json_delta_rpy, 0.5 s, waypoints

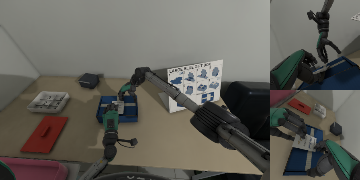R 504 72 925, -11 -13 -99, 26 95 -15, 74, tips 15 2 125, 21 92 125, 4 91 126, -12 92 122, -28 93 108. L 421 128 928, 81 7 -58, -56 -14 -81, 33, tips 14 -21 125, 21 -69 126, 4 -70 126, -13 -71 122, -28 -73 109. Base. Head 3 45. Camera 89 5 1441, 70 4 -72, 6 -100 0

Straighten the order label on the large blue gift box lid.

{"right": {"position": {"x": 0.7, "y": -0.5, "z": 0.4}, "rotation": {"roll": 0.0, "pitch": 0.1, "yaw": 0.0}, "grip": 0.78, "thumb": {"thumb_x": 0.0, "thumb_y": -0.1, "thumb_z": 0.0}, "index": {"index_x": -0.6, "index_y": -0.3, "index_z": 0.1}, "middle": {"middle_x": 0.0, "middle_y": 0.3, "middle_z": 0.0}, "ring": {"ring_x": 0.0, "ring_y": 0.3, "ring_z": 0.0}, "little": {"little_x": 0.0, "little_y": 0.2, "little_z": 0.0}}, "left": {"position": {"x": 28.6, "y": 0.9, "z": -0.9}, "rotation": {"roll": 0.0, "pitch": 0.1, "yaw": -0.1}, "grip": 0.36, "thumb": {"thumb_x": 0.5, "thumb_y": 1.1, "thumb_z": 0.0}, "index": {"index_x": 0.0, "index_y": -0.1, "index_z": 0.3}, "middle": {"middle_x": 0.0, "middle_y": -0.1, "middle_z": 0.0}, "ring": {"ring_x": -0.1, "ring_y": 0.5, "ring_z": 0.0}, "little": {"little_x": -0.1, "little_y": 0.4, "little_z": -0.2}}, "base": {"forward": 0.1, "left": 0.1, "turn_left": 0.0}}
